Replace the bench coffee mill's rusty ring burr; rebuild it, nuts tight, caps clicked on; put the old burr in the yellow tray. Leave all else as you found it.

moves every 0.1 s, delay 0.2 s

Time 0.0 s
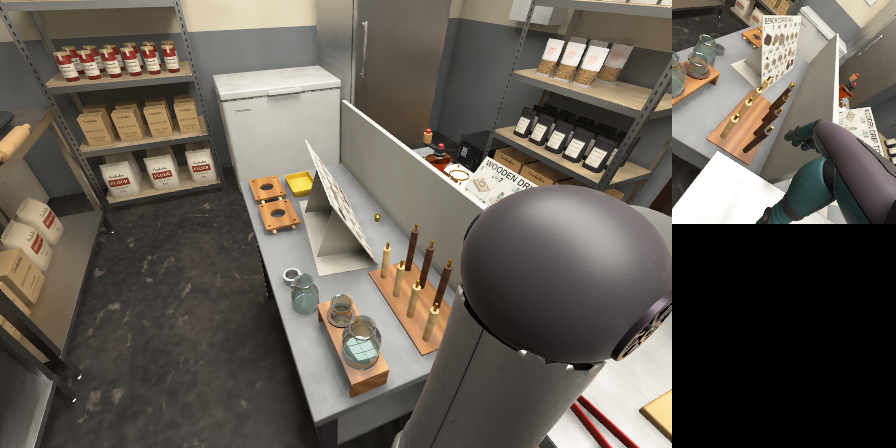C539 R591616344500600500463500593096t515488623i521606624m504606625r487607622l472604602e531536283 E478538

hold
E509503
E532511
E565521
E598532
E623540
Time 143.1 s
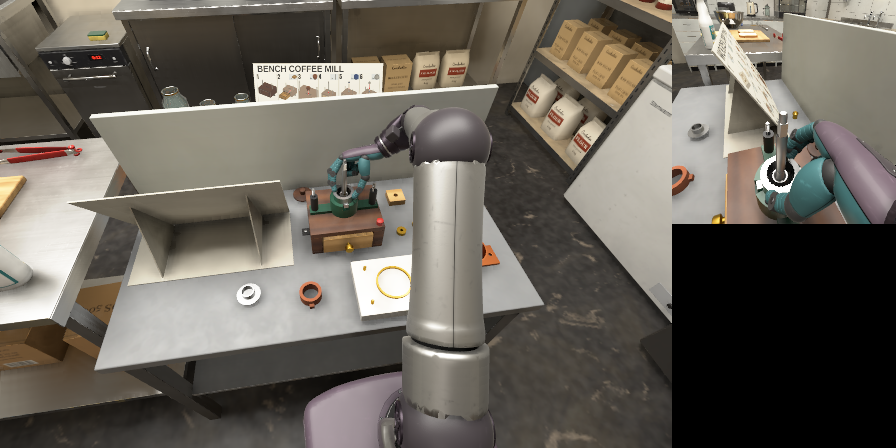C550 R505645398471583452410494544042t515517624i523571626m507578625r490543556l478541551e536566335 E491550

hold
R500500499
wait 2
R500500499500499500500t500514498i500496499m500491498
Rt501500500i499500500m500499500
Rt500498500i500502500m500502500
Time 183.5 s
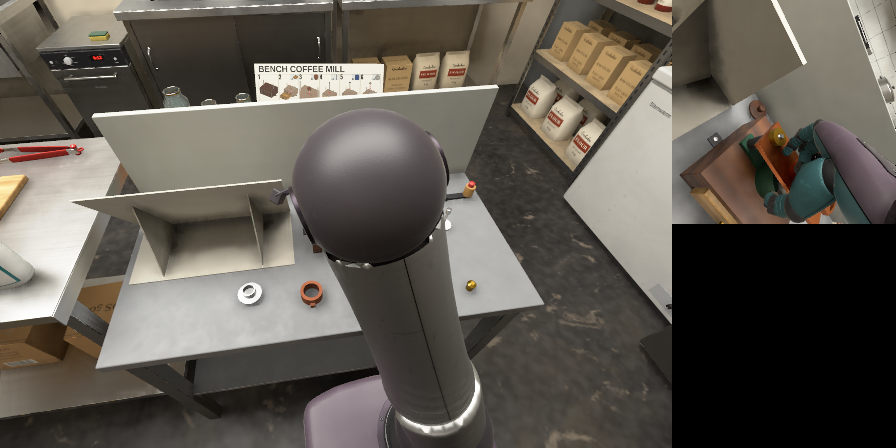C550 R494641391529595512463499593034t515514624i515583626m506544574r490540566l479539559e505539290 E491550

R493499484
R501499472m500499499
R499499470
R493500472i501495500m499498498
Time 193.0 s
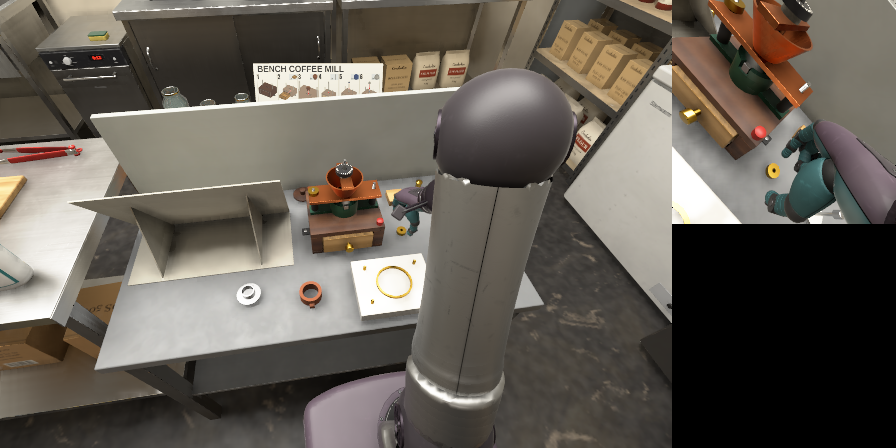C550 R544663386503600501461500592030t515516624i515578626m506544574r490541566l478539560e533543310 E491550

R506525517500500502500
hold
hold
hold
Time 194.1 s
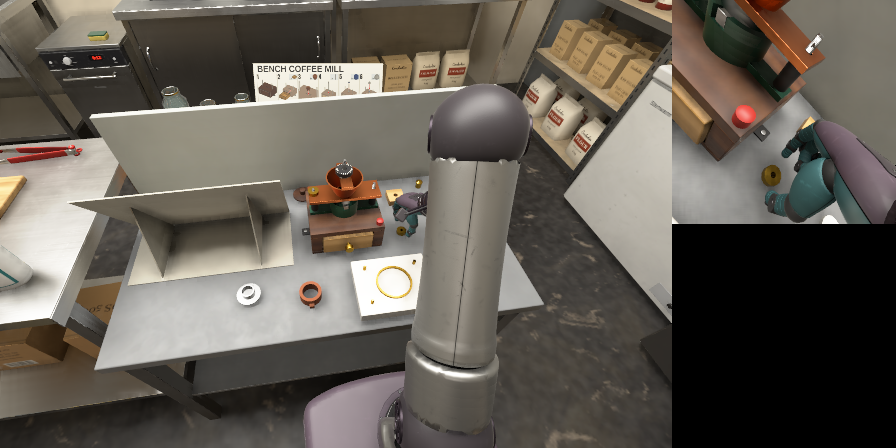C550 R546674393500600500461500592030t515516624i515578626m506544574r490541566l478539560e537551322 E491550

R500500499t500501500i500498500
R500504498t500505500i500495500
R501508498i500495500
R501511498i500494500
R501511499t500503500i500494500
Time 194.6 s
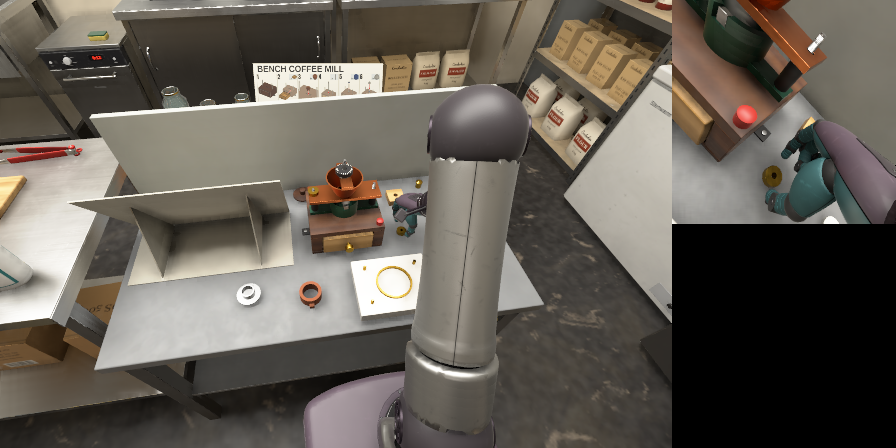C550 R546675393500600500461500592025t515519624i515574626m506544574r490541566l478539560e537552323 E491550

R500507499t500503500i500494500
Rt500503500i500494500
Rt500504500i500494500
R501500499t500504500i500494500
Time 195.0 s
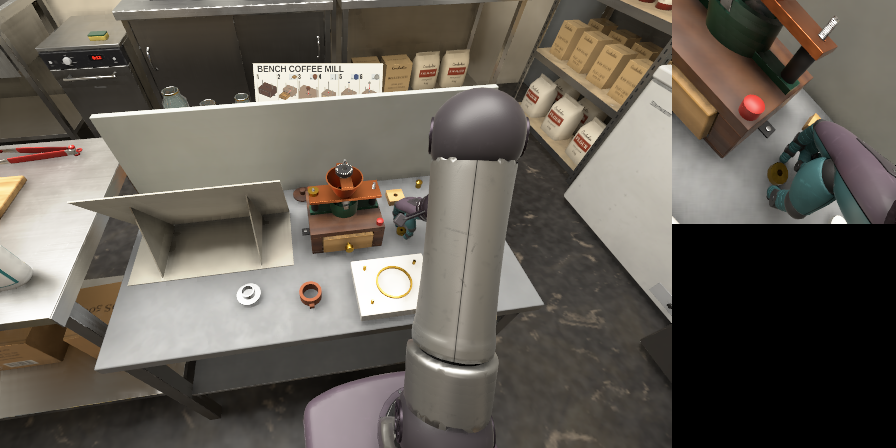C550 R546678393500600500461500592019t515522624i515569626m506544574r490541566l478539560e538554324 E491550

Rt500504500i500494500
Rt500499500i500497499
Rt500507498i501491497m500500499r500500499l501500499
Rt501515496i503484494m500500497r500500497l501500497
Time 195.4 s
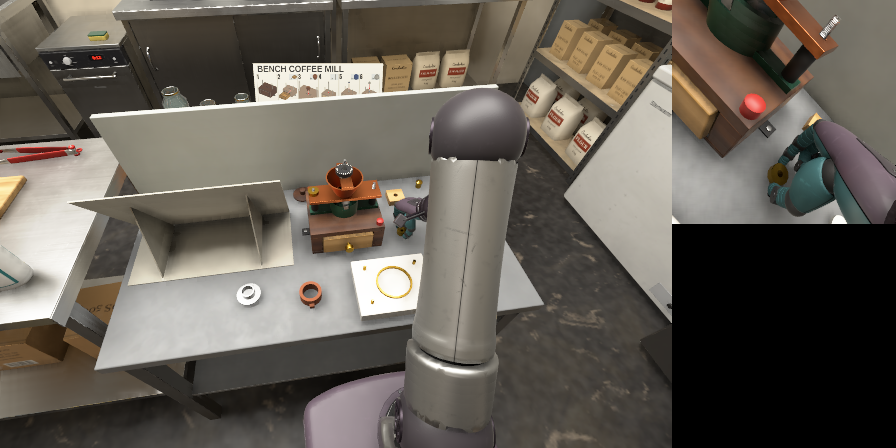C550 R546678393500600500461500592014t515525624i515564626m506544574r490541566l478539560e538554325 E491550

Rt502522494i503481493
Rt502520494m500500497r500500497
Rt502520494m500500497r500500497l501501497
Rm500500497
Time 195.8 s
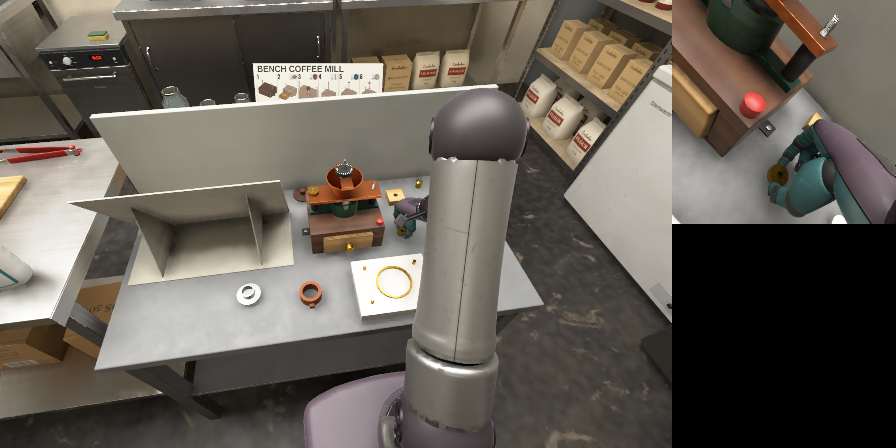C550 R546678393500600500461500592012t515526624i515562625m506544571r490540563l479539557e538554325 E491550

Rt501519495m500500497r500500497
Rm500500497r500501497l500500498
R500492499
R500479499i503481493m500500497r500501497l500500498
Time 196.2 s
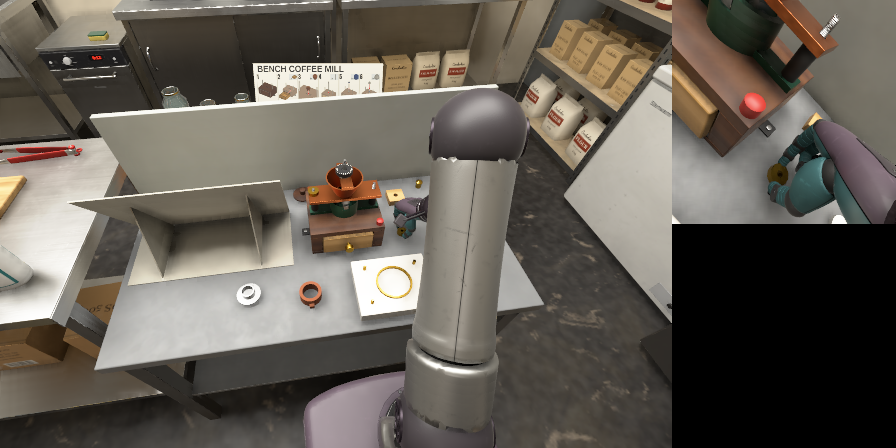C550 R546678393500600500461500592012t516526624i515562625m506544567r490541560l479540554e538554325 E491550

R499461499500501500500
R497444500500504500500
R491435502500507500500m500501498r500501498l500501499
R481433506500509500500
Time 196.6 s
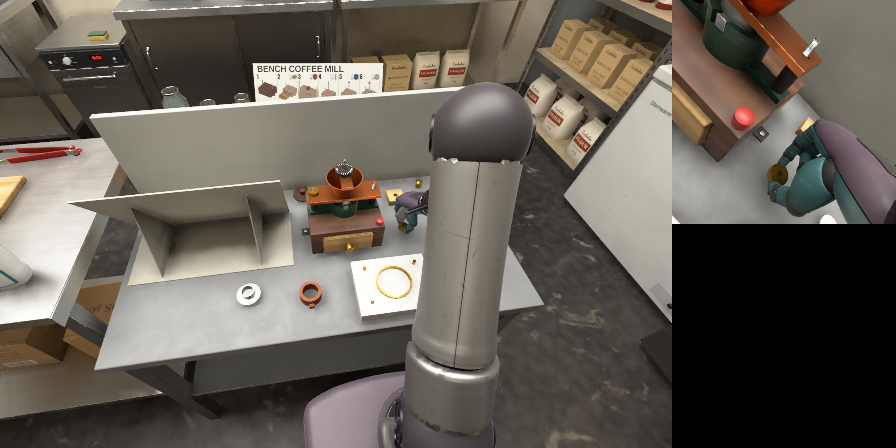C550 R546668393500600500462500592012t516526624i515562625m507544565r490541557l479540552e535548318 E491550

R471436510500511500500e465480462
R464439513499511500500
R459442514499512500500r499501500l500501499
R456445515500512500500
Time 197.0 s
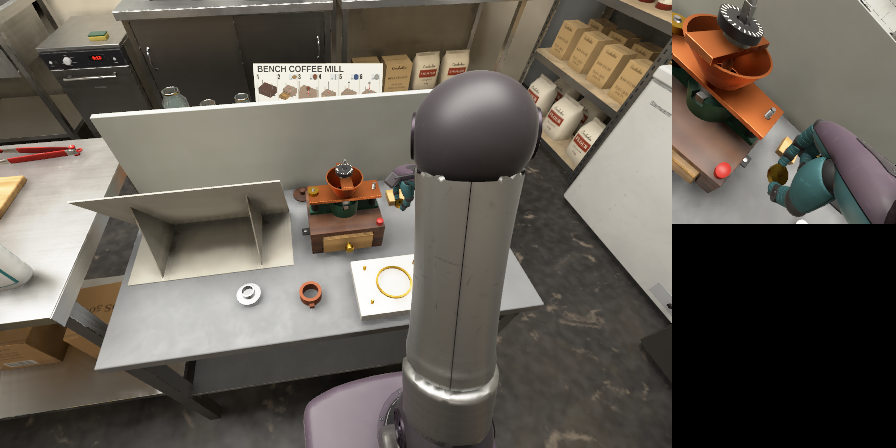C550 R538646396500600500473500596012t516526624i515562625m507545563r490542556l478541551e525540305 E491550

R462462513500511500500
R474490509
R487509504500504501500
R496512501
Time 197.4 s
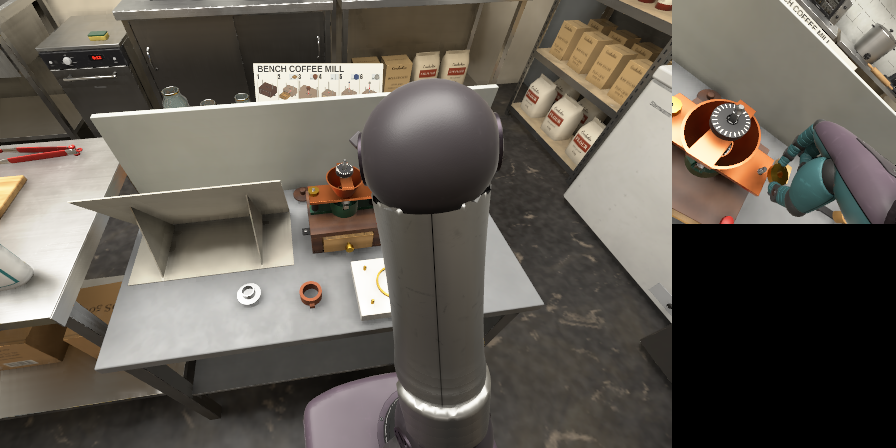C550 R525632401500600500484500599012t516526624i515562625m507545563r489543556l478542551e515539298 E491550

hold
hold
hold
hold
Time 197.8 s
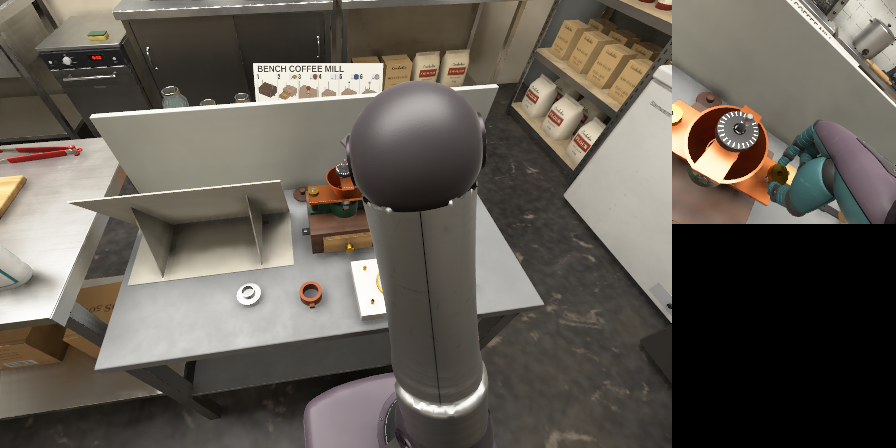C550 R523635401499600500486500599012t516526624i515562625m507545563r489543556l478542551e515540299 E491550

R501501499
R501503499
R501505500500500499500
R501506500
R501506500
R501505499
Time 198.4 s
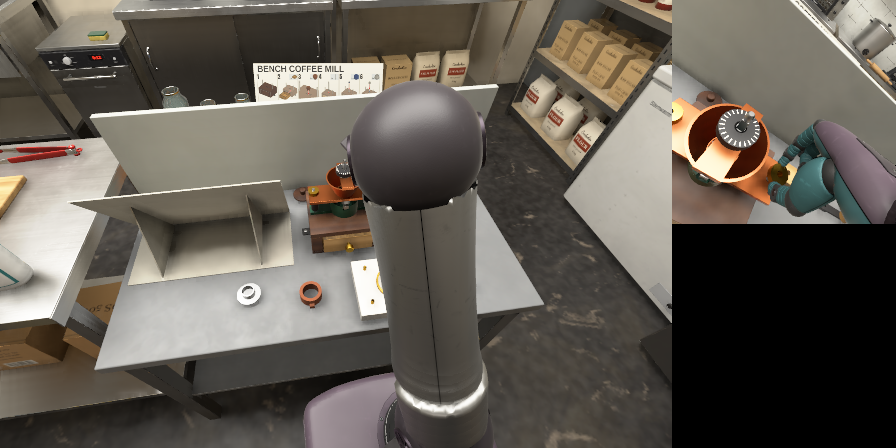C550 R523637401500600500486500599012t516526624i515562625m507545563r489543556l478542551e514540300 E491550

R501505499
R501505499
R501505499t500520494
hold
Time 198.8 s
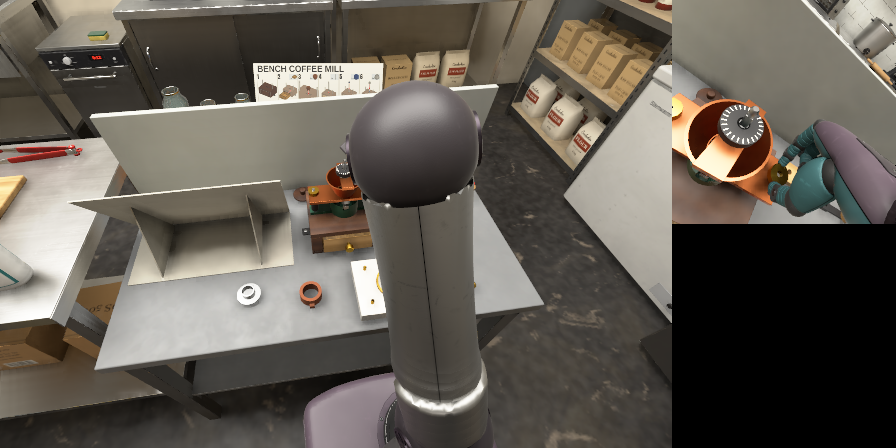C550 R523639401500600500486500599012t516526624i515562625m507545563r489543556l478542551e515540301 E491550

hold
Rt500519495i503482494
R500500499500499500500t500509498i501491498
Rt500499500i500501500
Rt500497500i500502500
Rt500496500i500504500
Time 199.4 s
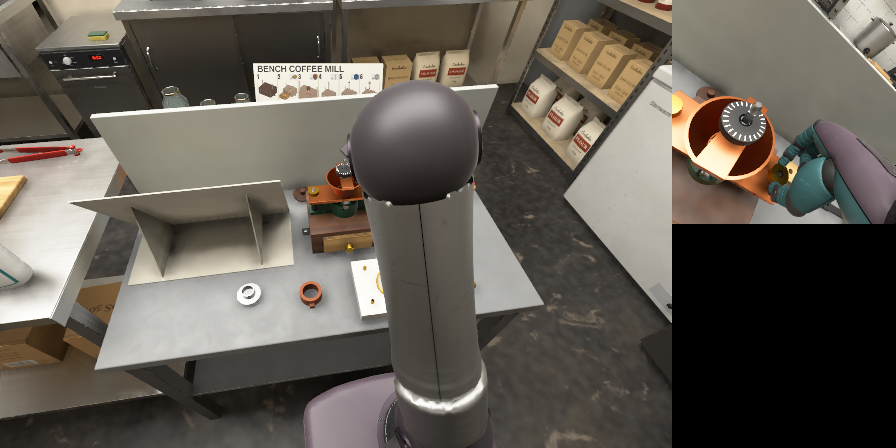C550 R524640401500600500486500599012t515526624i515562625m507545563r489543556l478542551e515541302 E491550

R502500495t500489500i500513500m500499503r500499502l500499502
R502500491t500488500i500515500m500498504r501497504l500499503
R502499491t500493500m500498508r500498507l501498506
R503499493i500505500m500499507l501499503
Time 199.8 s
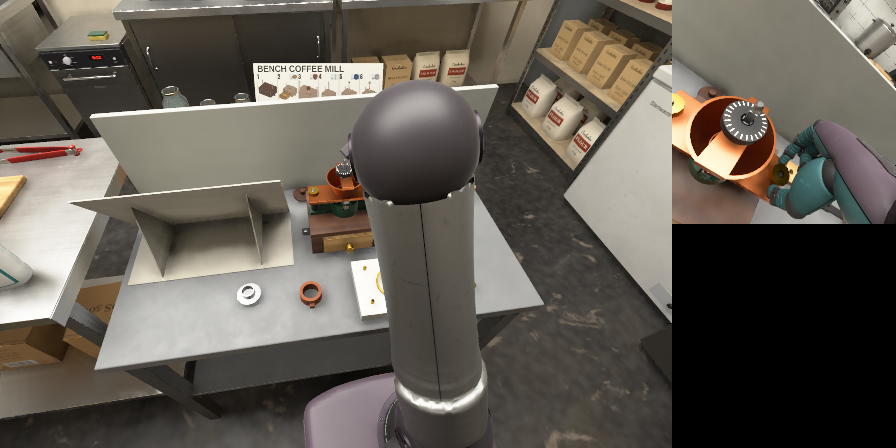C550 R523640401500600500485500599020t515521624i515568626m507545563r489543556l478541551e515540302 E491550

R513499490m500501506r500500504
R522500483l500500502
R519500474m500501502r500500502e510491484
R506500470r500500502
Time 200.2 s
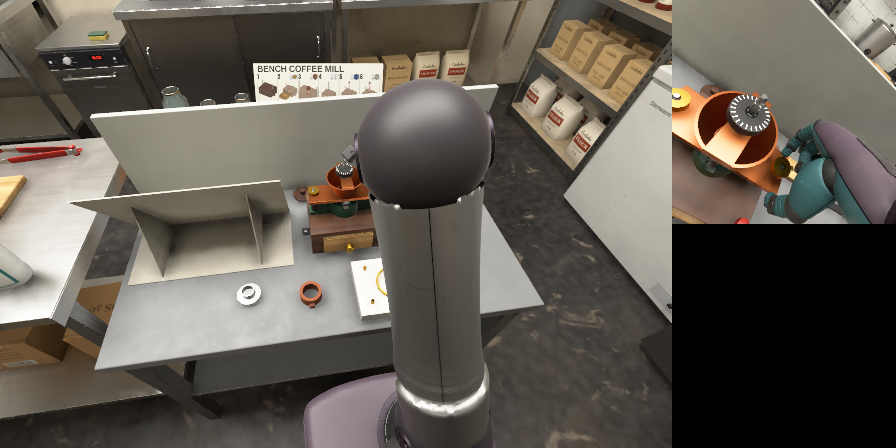C550 R526640398501600500485500599032t515514624i515580626m507543573r490541563l478540555e518539299 E491550

R487500475l500500502
R474500485i501496500
R469500501r500500501l501500501
R473500516l501500501
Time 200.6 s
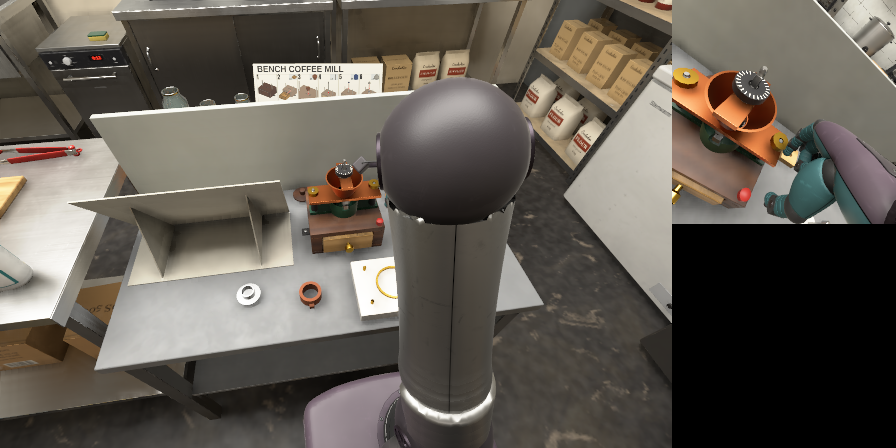C550 R528640390501600500486500599034t515514624i513582625m507544574r490541565l478540558e519536294 E491550

R493501525i501506500
R512501525i501507500
R526500513i500505500
R532499498i499505500
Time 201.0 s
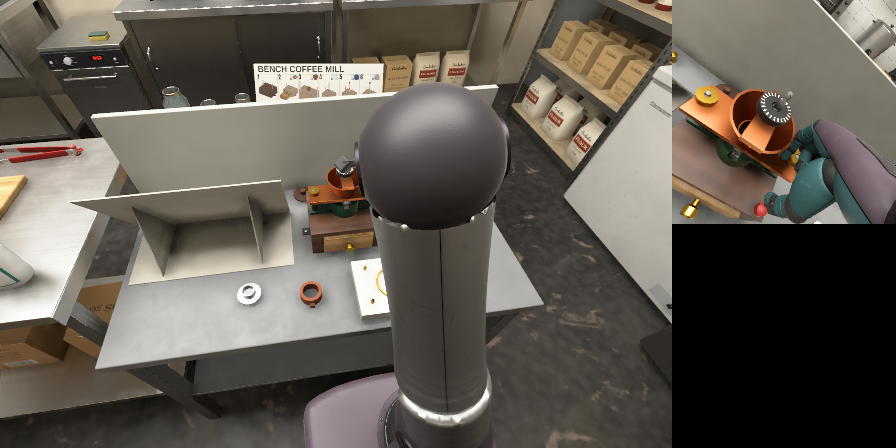C550 R521641394501600500485500599031t515514624i516576625m507544574r490541566l479540559e516538297 E491550

R524499482
R509499473i499496500
R488499476i499495500
R473500485i500492500
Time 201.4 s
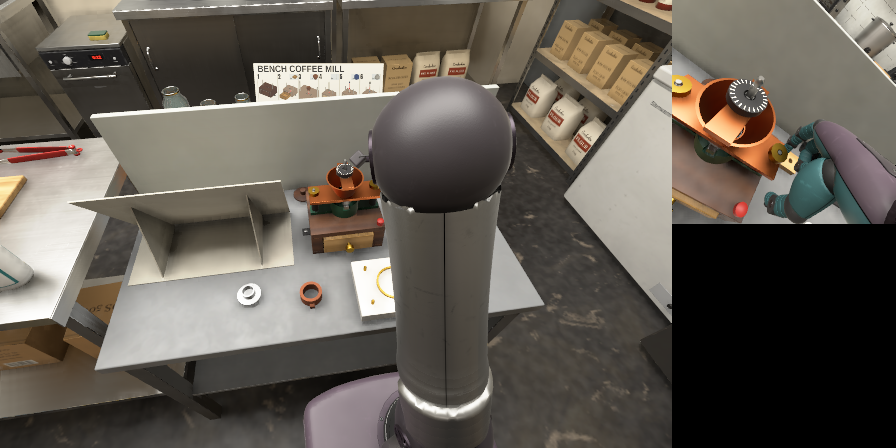C550 R529641393500600500485500599035t515514624i515585625m507544574r490541566l479540559e520537295 E491550

R469501502i502492500
R471501516
R492501525i502504501
R512501525i501507501e496509522
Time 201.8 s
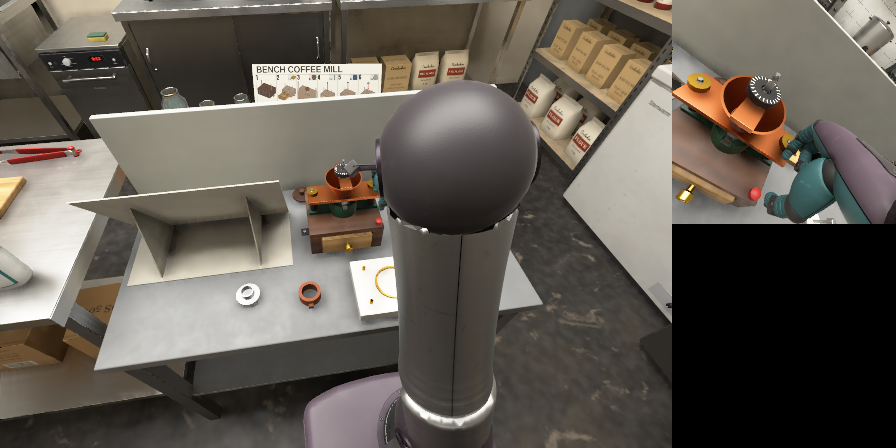C550 R522640390500600500486500599029t515514624i515572624m507544574r490541566l479540559e517537294 E491550

R526500513i500508501
R532499499i498508501
R525500483i498502500
R509500473i498497500
